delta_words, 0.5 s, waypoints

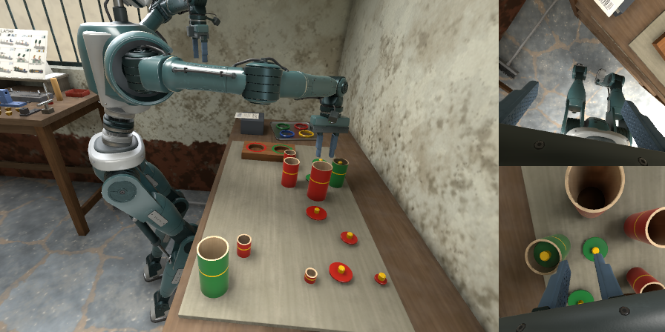R 263 381 745, 1 98 -18, -100 0 -3, 32. L -199 161 1156, 0 100 0, 44 0 -90, 110. Base. Camera 1321, 2 51 86, 100 -4 0

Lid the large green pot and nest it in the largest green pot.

R left 22 down 72 away 6 tipnear 3 L right 0 B500500500
